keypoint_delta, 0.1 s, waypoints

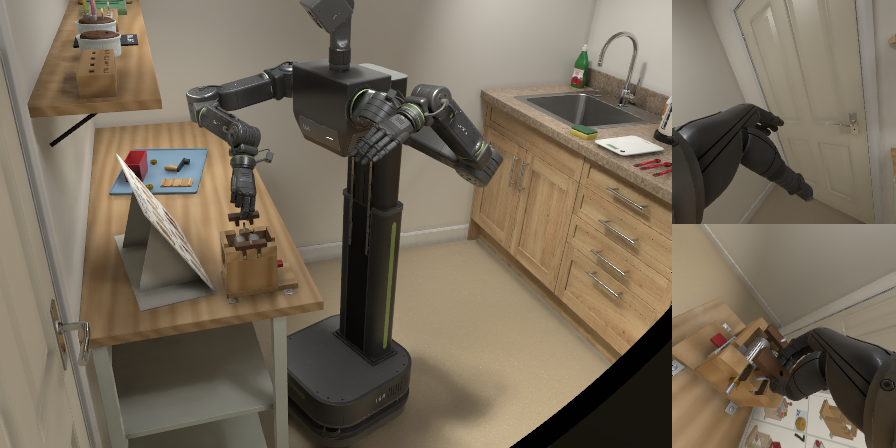R -223 732 1429, -20 98 -6, 30 0 -95, 18, tips 13 25 104, 20 56 105, 5 55 105, -8 36 47, -18 35 43. L 68 474 1198, -60 79 -16, 33 42 84, 81, tips 13 10 103, 18 -89 104, 3 -90 105, -11 -90 102, -24 -88 86. Base. Camera 924, 1 47 88, 100 -2 0

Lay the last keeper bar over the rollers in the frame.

R501505499505500485496500512t502519493i499492498m500490496r500499501l500500500 L499499500501501501501502501 B500500500
